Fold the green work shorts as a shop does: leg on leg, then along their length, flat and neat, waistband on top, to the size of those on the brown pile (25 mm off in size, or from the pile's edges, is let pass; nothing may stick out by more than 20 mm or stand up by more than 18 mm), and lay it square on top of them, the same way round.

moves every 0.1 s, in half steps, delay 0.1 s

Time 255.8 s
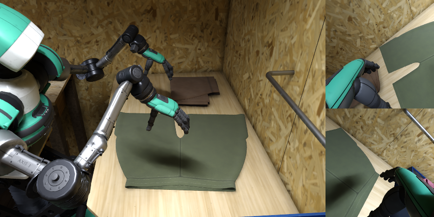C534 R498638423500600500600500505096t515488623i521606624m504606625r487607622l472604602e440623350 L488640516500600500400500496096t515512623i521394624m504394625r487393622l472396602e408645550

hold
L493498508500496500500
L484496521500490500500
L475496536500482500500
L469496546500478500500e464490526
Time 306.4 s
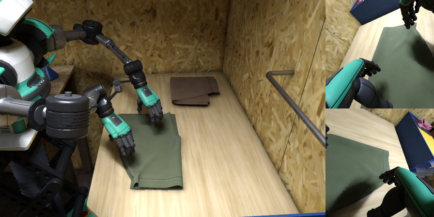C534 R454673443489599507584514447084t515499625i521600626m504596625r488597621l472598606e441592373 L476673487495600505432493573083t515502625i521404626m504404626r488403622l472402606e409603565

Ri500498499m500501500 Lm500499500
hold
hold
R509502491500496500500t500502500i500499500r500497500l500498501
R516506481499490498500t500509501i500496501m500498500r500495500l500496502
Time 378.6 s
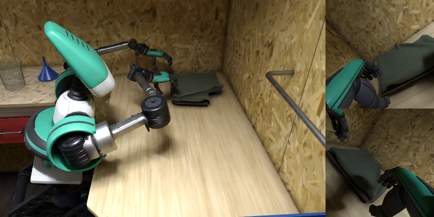C534 R498672549533592522581461543058t515511624i521583625m504583626r488584622l473586610e488639447 L495669606535594497407535493058t515490624i521417625m504417625r487416621l472414609e373649591

R501478466493486508500t500498500i500502500m500502500r500502500l500502500e511472455 L499462489502494517500t500502500i500498500m500498500r500498500l500499500
R501480466493486508500e511480457 L497464490500494518500
R503480465493484508500t500498500i500502500m500502500r500502500l500501500e512492456 L499464489500494518500t500502500i500498500m500498500r500498500l500498500
R503478465493484508500 L499464489502496517500i500499500l501499500
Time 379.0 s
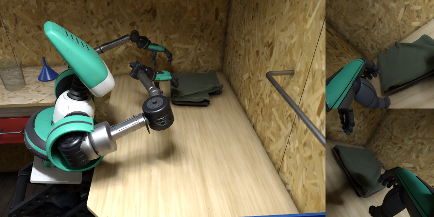C534 R498668542526594520578467553062t515509624i521585625m504585626r488586622l472589609e491634437 L494662604524597498403524489062t515491624i521415625m504415625r487414621l472412609e380649593

R503480465491484509500t500498500i500502500m500502500r500502500l500501500 L499462489501496515500t500502500i500498500m500498500r500498500l501499500
R501480466490484507500 L499464489501494515500i500499500
R502478468492484506500t500498500i500502500m500502500r500502500l500502499 L499464489502494517500t500502500i500498500m500498500r500498500l500499500
R502478468493484508500 L499466489500494518500
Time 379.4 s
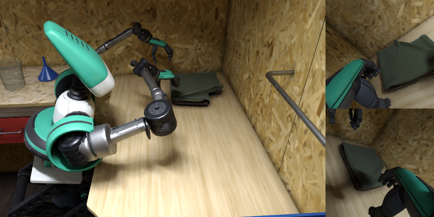C534 R499664536520597517574474562065t515507624i521587625m504587626r488588622l472589609e493633429 L494655602514599499402514486065t515493624i521413625m504413625r487412621l473411609e388650594

R503480465493484508500t500498500i500502500m500502500l500503499 L499464489500494518500t500502500i500498500r500498500l500498499
R501480466493486508500r500501500 L499464489502496517500
R502486477494490505500 L500476491501498511500
L500490496
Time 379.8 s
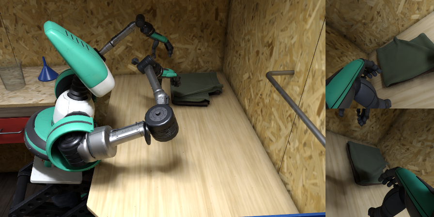C534 R499660529513598514567481571069t515505624i521589625m504589626r488589622l473590609e494633421 L493648600502600500402502482069t515495624i521411625m503411625r487410621l473412609e400649594

hold
hold
R506504490504498498500
R517508481506496495500
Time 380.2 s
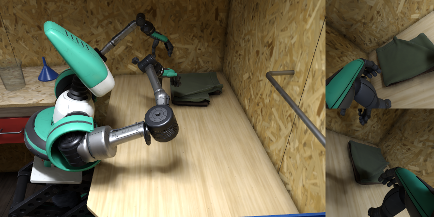C534 R499659528512598513566482573070t515505624i521589625m504589625r488590622l473591609e494633420 L493647600500600500402500482069t515495624i521411625m503411625r487410621l473412609e401648594

R525512473508494494500
R527514469510494493500
R530518466512492492500
R535520461512492492500
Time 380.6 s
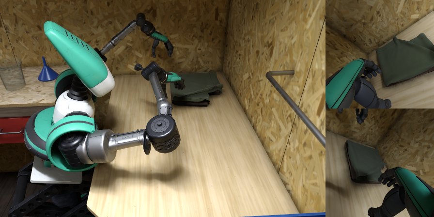C534 R504662522516597520562475574070t515505624i521589625m504589625r488590622l473591609e495636412 L493647600500600500402500482069t515495624i521411625m503411625r487410621l473412609e401649594

R538520459512492492500
R537522458513490489500
R539522457514490489500
R539522457514490491500
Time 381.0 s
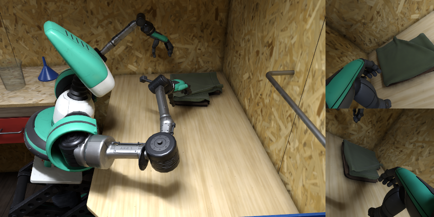C534 R512666514521593530555464576070t515505624i521589625m504589625r488590622l473591609e495643398 L493647600500600500402500482069t515495624i521411625m503411625r487410621l473412609e401648594

R537520458514490491500
R536520460513492489500
R534518464511492490500
R529516468510492493500
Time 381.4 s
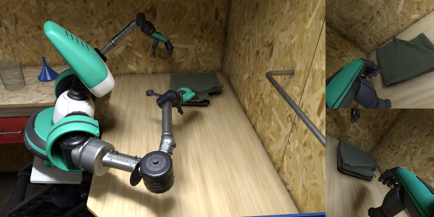C534 R519670507524589539548454575070t515505624i521589625m504589625r488590622l473591609e491651385 L493647599500600500402500482069t515495624i521411625m503411625r487410621l473412609e401649594

R526514472509494496500
R522512476507496497500
R512508488
R503502496501498497500
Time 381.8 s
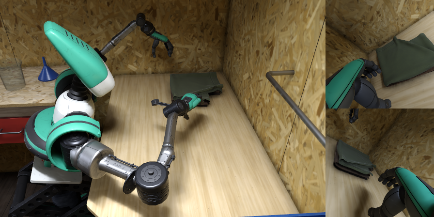C534 R525673501526585546542447574070t515505624i521589625m504589625r488590622l473591609e487654378 L493647599500600500402500482069t515495624i521411625m503411625r487410621l473412609e401649594

R500500500
hold
Lt501500500i500499500
Lt517491501i501490499m500495501
Lt543470495i502472492m500482500r500491500l498494498
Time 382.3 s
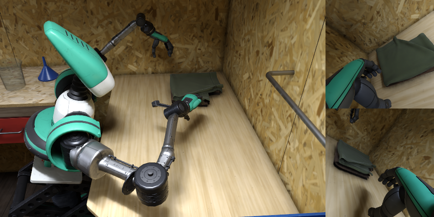C534 R525673501526585546541447574070t515505624i521589625m504589625r488590622l473591609e487654377 L493647599500600500402500482069t515495624i521411625m503411625r487410621l473412609e401648594

Lt553445479i504459482m501457492r498471495l494484493
Lt535429461i504462477m501449482r497461488l490474485
Lt496429454i503479485m501463481r496461479l489472479
Lt487457470i502492492m500483488r497476483l493481484
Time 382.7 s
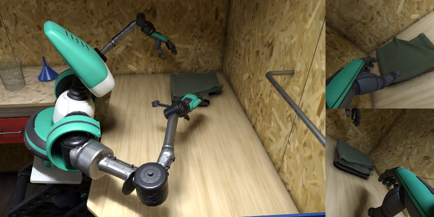C534 R525673501526585546541447574070t515505624i521589625m504589625r488590622l473591609e487654377 L493647600500600500402500482063t568454612i524374613m504377622r486389619l470403606e401649594

Lt485480486i501495494m500492492r498487488
Lt491495498m500495495l498496495
L503502501500498500500r500498498
L521514503503494496500l499499499
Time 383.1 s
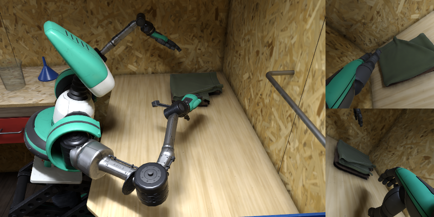C534 R525673501526585546541447574070t515505624i521589625m504589625r488590622l473591609e487654377 L493647599500600500402500482029t560397574i527359599m504349604r482356599l462380590e401648594

L541528507505490491500l499497497
L553536508505488487500
L555538509506486486500l500498497
L554536507506486486500l500498497
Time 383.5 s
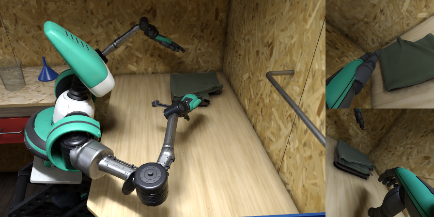C534 R525673501526585546541447574070t515505624i521589625m504589625r488590622l473591609e487654377 L500652601505600502403506476030t555396575i527357597m504347602r482355597l460379588e403650594

L554536507505486487500
L554536507505486487500l499498497
L554538510506486486500e513506498
L554536510506486486500e514508498
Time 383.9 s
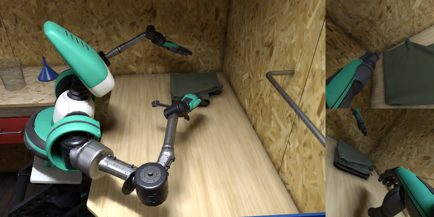C534 R525673501526585546541447574070t515505624i521589625m504589625r488590622l473591609e487654377 L511658602513599506406514468030t555397575i527357597m504347602r482355598l461379588e407653594

L554536507506486486500
L554538507505486487500
L554538507506486484500
L553538508506486486500
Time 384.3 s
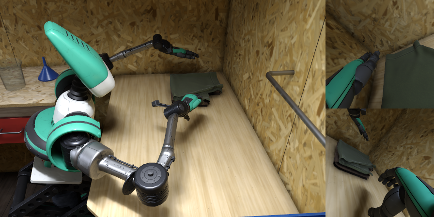C534 R525673501526585546541447574070t515505624i521589625m504589625r488590622l473591609e487655377 L522666604521597512412524459030t555397575i527357597m504347602r482355598l460379588e411655593

L554536507506488486500
L550534503506488488500
L544534499505488491500
L540534496504488494500
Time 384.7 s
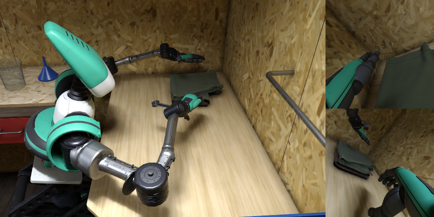C534 R525673501526585546541447574070t515505624i521589625m504589625r488590622l473591609e487655377 L535675606530594518420535452030t555397575i527357597m504347602r482355598l460379588e418659591

L539534497505488496500
L540534496506488495500
L540534496505488493500
L540534496504488494500
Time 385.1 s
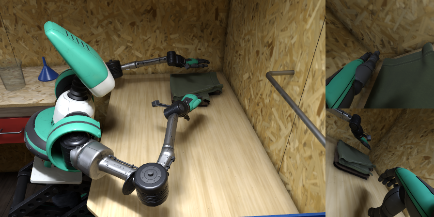C534 R525673501526585546541447574070t515505624i521589625m504589625r488590622l473591609e487655377 L543681606531592522425538447030t555397575i527357597m504347602r482355598l460379588e426662587

L541532498504488494500e540508476
L541532498505488493500
L537530498506490495500
L522522496503494496500
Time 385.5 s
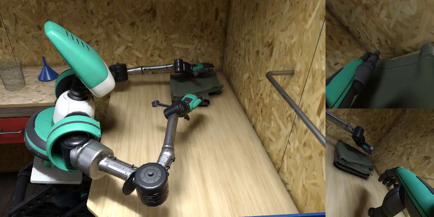C534 R525673501526585546541447574070t515505624i521589625m504589625r488590622l473591609e487655377 L552689605533590529432544441030t555397575i527357597m504347602r482355598l460379588e434665582

hold
L500498500
hold
hold
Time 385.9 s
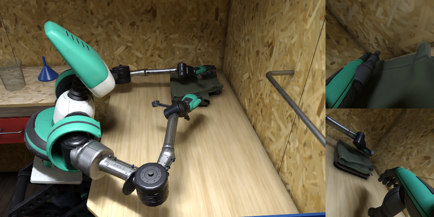C534 R525673501526585546541447574070t515505624i521589625m504589625r488590622l473591609e487655377 L555692605534589530434545440030t555397575i527357597m504347602r482355598l460379588e437666580

L500506500
L501512502
L501516502
L501516502
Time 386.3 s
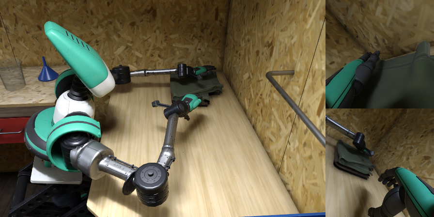C534 R525673501526585546541447574070t515505624i521589625m504589625r488590622l473591609e487655377 L556693605534589530434545440030t555397575i527357597m504347602r482355598l460379588e437667580

L500518500
L500516500
L501516502
L501514502
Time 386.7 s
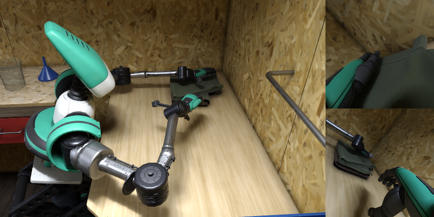C534 R525673501526585546541447574070t515505624i521589625m504589625r488590622l473591609e487655377 L556697605534589530434545440030t555397575i527357597m504347602r482355598l460379588e437668579

hold
hold
L498500501
hold
hold
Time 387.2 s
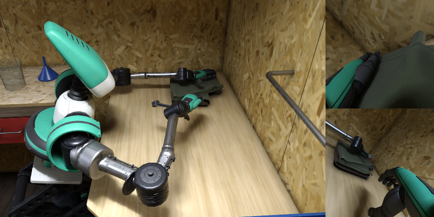C534 R525673501526585546541447574070t515505624i521589625m504589625r488590622l473591609e487655377 L556699605534589530434545440030t555397575i527357597m504347602r482355598l460379587e437669579

hold
L499500498499498503500l500498497
L498502496
L498502496497500504500
L496504497497500504500
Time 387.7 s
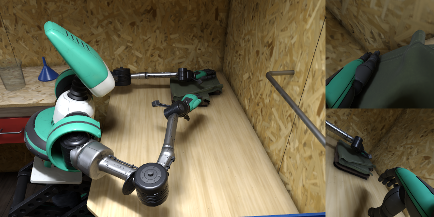C534 R525673501526585546541447574070t515505624i521589625m504589625r488590622l473591609e487655377 L556699605532590530434544439030t555397575i527357597m504347602r482355598l460379587e438669579

L497502499497500504500
L496504497495500504500
L496504497
L496504497497500504500
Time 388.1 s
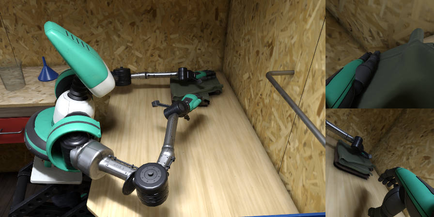C534 R525673501526585546541447574070t515505624i521589625m504589625r488590622l473591609e487655377 L555700605530591528433541438030t555397575i527357597m504347602r482355598l461379588e438669578

hold
hold
hold
L500504500
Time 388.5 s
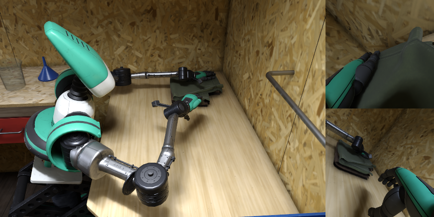C534 R525673501526585546541447574070t515505624i521589625m504589625r488590622l473591609e487655377 L555701604528592527432539438030t555397575i527357597m504346602r482355598l461379587e438669578

L500506500
hold
L499502498
L499502498m500502502
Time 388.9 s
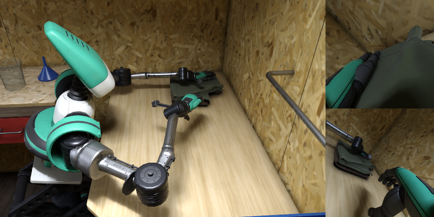C534 R525673501526585546541447574070t515505624i521589625m504589625r488590622l473591609e487655377 L555701604529592527433539438030t555397575i527357597m504346601r482355598l461379587e438669578

hold
hold
L500504500
L500508500l499497496
hold
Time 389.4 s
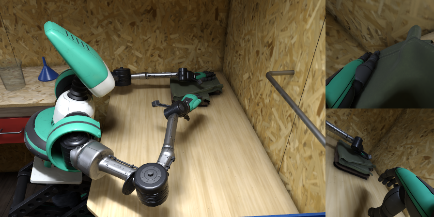C534 R525673501526585546541447574070t515505624i521589625m504589625r488590622l473591609e487655377 L555702604529592527433539438030t555396575i527357597m504347602r482355598l461378587e438669578

Ll499498496
Li500500501l499498495
Lt501499500
Ll500498495
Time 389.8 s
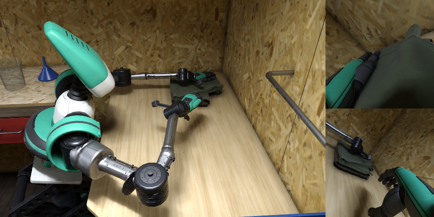C534 R525673501526585546541447574070t515505624i521589625m504589625r488590622l473591609e487655377 L555702604529592527433540438030t555396575i527356596m504347602r482355597l460377585e438669578

L500504500i500501501r500501500l500497494
L500508500t495498500l500496493
L500510500t493497500l499497495
Lt499500500i500502502m501502502l500500499
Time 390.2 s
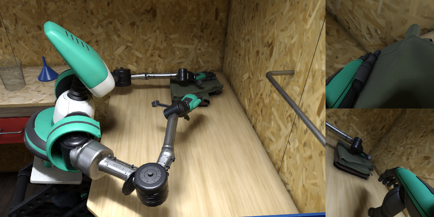C534 R525673501526585546541447574070t515505624i521589625m504589625r488590622l473591609e487655377 L555702604529592527433540438031t557397574i527356596m504346602r482355597l460375583e438670578

Lt499500501r500500501l500501501
Lt502501501i500503503
Lt503502501
Li500503503m500502503r500502502
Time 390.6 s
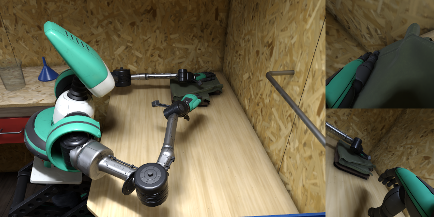C534 R525673501526585546541447574070t515505624i521589625m504589625r488590622l473591609e487655377 L555703604529592528433540438029t554395574i527356596m504346601r482354596l460377585e438670578

Ll500499498
L500506500t503501500l500499497
L499496498i499503503r501501501l500499497
L499484498497500504500i499503504l499498496
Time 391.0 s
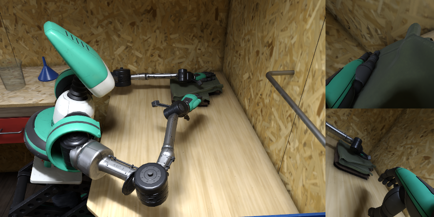C534 R525673501526585546541447574070t515505624i521589625m504589625r488590622l473591609e487655377 L555703604529592528433540438030t556396574i527356596m504346602r482356598l460377586e438670578

L498474496l499498495
L498468496497500504500t499500500r500499500l499498497
L496466497i500499499m500500499r499499499l500499498
L496466497496500502500t498499500i500498498m500499498e502480504
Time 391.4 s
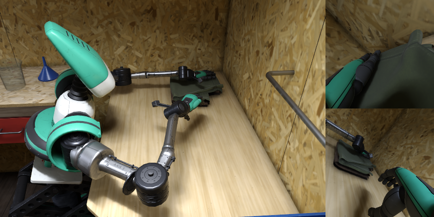C534 R525673501526585546541447574070t515505624i521589625m504589625r488590622l473591609e487655377 L554699604528592526432538437028t557397574i526359600m504348604r483355598l460377586e438668578

L498466496i500498498l500499498
L498468496498502501500r500501500l499497497
L498476486499506503500i500500499m500499500r500497496
L497486475499514503500t501500500
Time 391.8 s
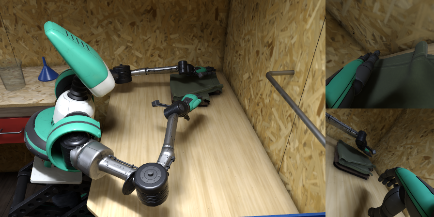C534 R525673501526585546541447574070t515505624i521589625m504589625r488590622l473591609e487655377 L554692603527593525432536437029t556396574i527357597m504347602r482359602l460378586e438665579

L496490469499518503500l500501500
L496492469498520501500t499500500l500501501
L498492468498518501500m500500499r500501500
L498494468499518503500m500501500r500497496
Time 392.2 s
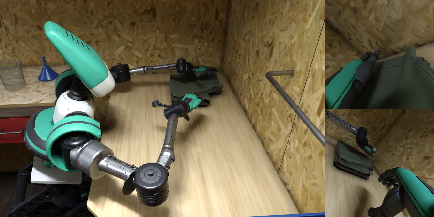C534 R525673501526585546541447574070t515505624i521589625m504589625r488590622l473591609e487655377 L553690597528594521424535445029t556396574i527357597m504346602r483358601l460377585e436664581

L497494466499520503500
L497494466498520501500
L495492467498518501500m500499500
L497492466500518500500
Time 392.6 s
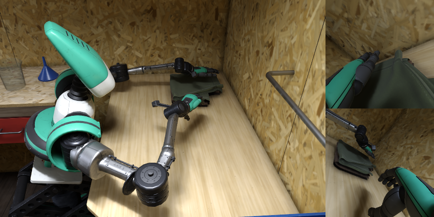C534 R525673501526585546541447574070t515505624i521589625m504589625r488590622l473591609e487655377 L553689590529594516417534455029t555396574i527357597m504347602r483358601l460377585e434665582

L498492468500520500500
L498492468499520503500r500501500
L498492468499518503500r499497496e495490504
L497492466498518501500
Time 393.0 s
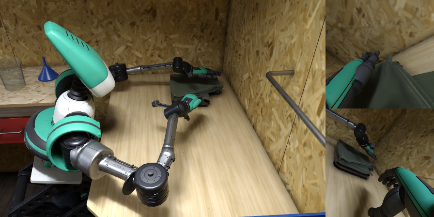C534 R525673501526585546541447574070t515505624i521589625m504589625r488590622l473591609e487655377 L552687583531594512411533467029t555396574i527357597m504346602r483359602l460377585e433664583

L498492468498518501500
L498494468499520503500
L499492465499520503500r500497496
L497492466498518501500
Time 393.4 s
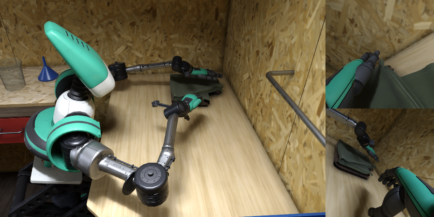C534 R525673501526585546541447574070t515505624i521589625m504589625r488590622l473591609e487655377 L552686576531595508408532479029t555396574i527357597m504346602r482358601l460377585e432663584

L498494477498512501500
hold
hold
hold
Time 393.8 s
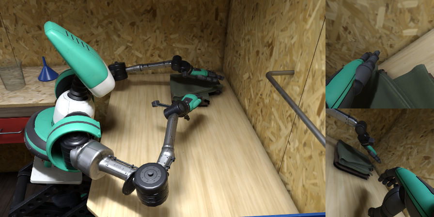C534 R525673501526585546541447574070t515505624i521589625m504589625r488590622l473591609e487655377 L552685571530595504406531487029t555396574i527357597m504346602r483358601l460377585e432663584

L498510510501506497500
L496522520500514496500
L492530526500516496500
L492530526500516496500
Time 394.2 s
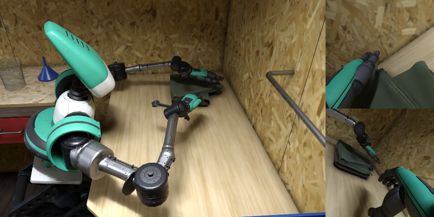C534 R525673501526585546541447574070t515505624i521589625m504589625r488590622l473591609e487655377 L552686572532595504406532490029t555396574i527357597m504346602r483358601l460377585e431664584

L493530523500516496500
L495528522500514496500
L497522512500510496500
L498516501
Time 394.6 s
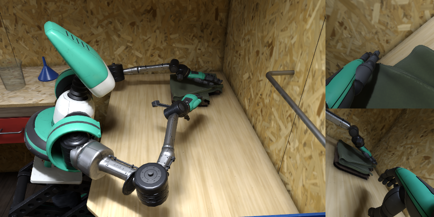C534 R525673501526585546541447574070t515505624i521589625m504589625r488590622l473591609e487655377 L550693578535594500406535502029t555396574i527357597m504346602r483358601l460377585e427667586

L499514494
L500512491
L500512491499500498500
L500512491
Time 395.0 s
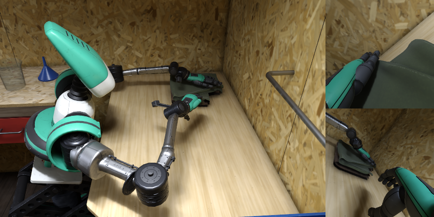C534 R525673501526585546541447574070t515505624i521589625m504589625r488590622l473591609e487655377 L550696577536593499407536504029t555396574i527357597m504346602r483358601l460377585e426668586

L501514493
L501512493
L500512496
L500510496
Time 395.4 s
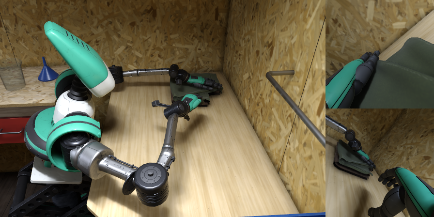C534 R525673501526585546541447574070t515505624i521589625m504589625r488590622l473591609e487655377 L551699576537593498407537504029t555396574i527357597m504346602r483358601l460377585e426669586

L500510496
L500510496r500497495
L501512497500500500500r500500499
L501512497r500500498
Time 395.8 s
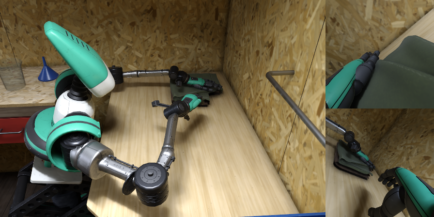C534 R525673501526585546541447574070t515505624i521589625m504589625r488590622l473591609e487655377 L551701575537593499407537504029t555396574i527357597m504346602r482357600l460377585e426670585

L499510498m500500499r501499498
Lt501500500r501499497
Lm500500498r501499496
Lm501501500r501499495
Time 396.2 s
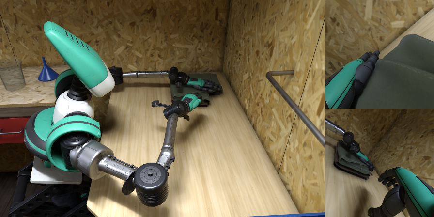C534 R525673501526585546541447574070t515505624i521589625m504589625r488590622l473591609e487655377 L551702575539592499408539503029t556396574i527357597m504346601r482356598l460377585e426671585

Lr501498494
Lr501499497
Lm500502502l501501501
Lm500502503r500501504
